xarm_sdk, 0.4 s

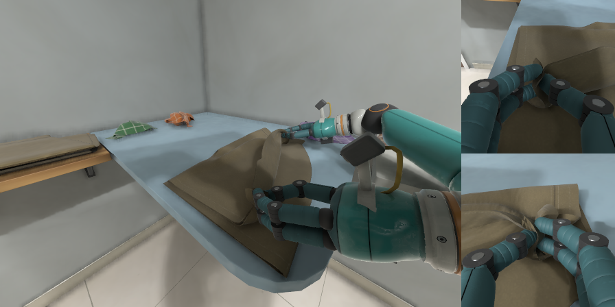R 708 -197 1, 60 71 -36, 76 -65 -2, 0, tips 0 -8 145, 12 5 146, -12 5 146. L 373 -52 9, 60 72 -35, 76 -64 0, 0, tips 0 8 145, 12 -4 146, -12 -5 146. Base. Head 0 25. Camera 194 0 168, 91 0 -42, 0 -100 0
right.set_servo_cartesian([708.5, -197.0, 0.7, -177.6, -68.8, 47.5])
right.set_gripper_position(0)
right.move_thumb(0.0, -8.3, 144.8)
right.move_index(11.5, 4.6, 146.0)
right.move_middle(-11.5, 5.4, 145.8)
left.set_servo_cartesian([372.6, -51.7, 9.1, -179.4, -69.6, 49.3])
left.set_gripper_position(0)
left.move_thumb(0.0, 8.4, 144.9)
left.move_index(11.5, -3.7, 146.0)
left.move_middle(-11.5, -4.9, 146.0)
base.move(0.0, 0.0, 0.0)
head.move(-0.1, 25.0)

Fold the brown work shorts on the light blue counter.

right.set_servo_cartesian([712.7, -199.8, 1.9, -177.6, -68.8, 47.4])
right.set_gripper_position(256)
right.move_thumb(0.0, -31.9, 145.5)
right.move_index(11.5, 29.9, 146.7)
right.move_middle(-11.5, 29.8, 146.5)
left.set_servo_cartesian([368.3, -47.8, 8.8, -179.3, -69.6, 49.3])
left.set_gripper_position(248)
left.move_thumb(0.0, 31.7, 145.8)
left.move_index(11.5, -29.6, 146.9)
left.move_middle(-11.5, -30.4, 146.9)
base.move(-0.1, -0.2, 0.0)
head.move(0.0, 25.0)
